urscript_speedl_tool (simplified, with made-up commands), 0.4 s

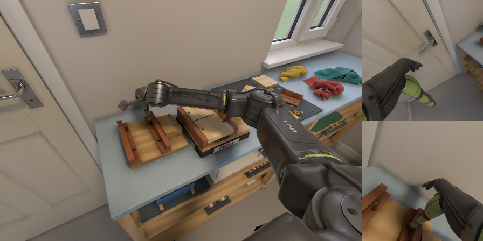R -156 436 540, -13 96 26, -46 -29 84, 96, tips 14 -13 123, 24 106 124, 6 106 125, -10 40 66, -21 39 59. L -500 198 177, 1 100 0, 45 0 -89, 96, tips 15 12 123, 21 -106 124, 4 -106 125, -13 -107 122, -28 -104 102. Base. Camera 516, 0 69 73, 100 0 0

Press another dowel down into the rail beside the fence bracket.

right: speedl(in_tool([0.001, -0.005, 0.021, 0.00, 0.00, 0.00]), a=5)
right: rq_move(0)
right: set_thumb([0.000, 0.000, 0.000])
right: set_index([0.000, 0.000, 0.000])
right: set_middle([0.000, 0.000, 0.000])
right: set_ring([0.000, 0.000, 0.000])
right: set_little([0.000, 0.000, 0.000])
left: speedl(in_tool([0.000, 0.000, 0.000, 0.00, 0.00, 0.00]), a=5)
left: rq_move(0)
left: set_thumb([0.000, 0.000, 0.000])
left: set_index([0.000, 0.000, 0.000])
left: set_middle([0.000, 0.000, 0.000])
left: set_ring([0.000, 0.000, 0.000])
left: set_little([0.000, 0.000, 0.000])
set_base([0.000, 0.000, 0.000])
